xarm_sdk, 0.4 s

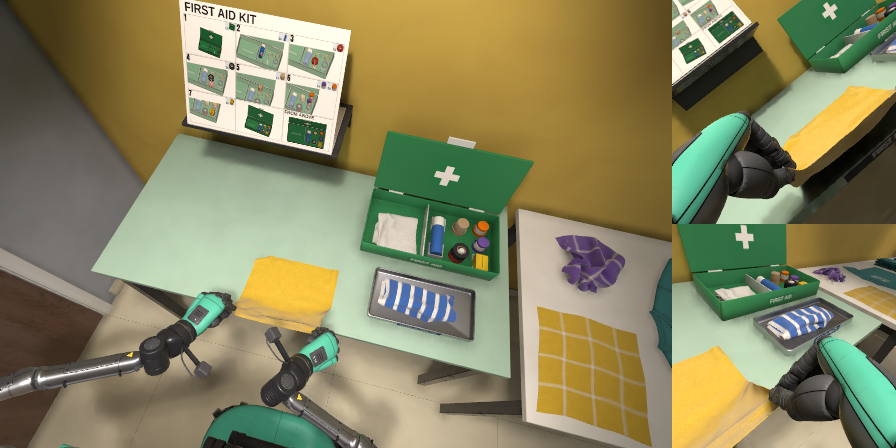R 446 -92 107, 46 17 -87, 53 -84 12, 0, tips 20 45 124, 16 54 126, 5 40 122, -13 47 122, -28 49 109. L 444 154 109, 35 -17 -92, -90 23 -38, 0, tips 13 -43 124, 19 -52 126, 3 -48 125, -13 -47 122, -27 -49 109. Base. Camera 272 -130 1019, 48 7 -87, 24 -97 5
right.set_servo_cartesian([446.3, -92.2, 106.8, 172.2, -28.8, 36.3])
right.set_gripper_position(0)
right.move_thumb(20.3, 44.6, 124.0)
right.move_index(16.5, 53.5, 126.2)
right.move_middle(4.8, 40.4, 121.8)
right.move_ring(-12.9, 47.1, 122.0)
right.move_little(-27.8, 49.1, 109.1)
left.set_servo_cartesian([443.9, 154.3, 108.6, -157.7, -4.4, -106.0])
left.set_gripper_position(0)
left.move_thumb(13.3, -43.2, 124.1)
left.move_index(19.3, -51.6, 125.9)
left.move_middle(3.0, -48.3, 125.4)
left.move_ring(-12.8, -46.7, 121.8)
left.move_little(-27.3, -48.9, 109.4)
base.move(0.0, 0.0, 0.0)

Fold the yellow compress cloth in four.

right.set_servo_cartesian([443.3, -92.9, 106.5, 171.9, -28.4, 37.0])
right.move_thumb(17.9, 68.7, 112.3)
right.move_index(19.6, 34.8, 118.9)
right.move_middle(4.5, 39.8, 120.9)
right.move_ring(-12.9, 47.4, 122.0)
right.move_little(-27.8, 49.9, 109.1)
left.set_servo_cartesian([440.0, 153.8, 108.5, -157.7, -4.4, -106.0])
left.move_thumb(18.3, -69.4, 112.3)
left.move_index(19.6, -34.8, 119.0)
left.move_middle(4.5, -40.6, 121.2)
left.move_ring(-12.8, -46.6, 121.8)
left.move_little(-27.1, -49.6, 109.4)
base.move(-0.1, 0.1, 0.0)
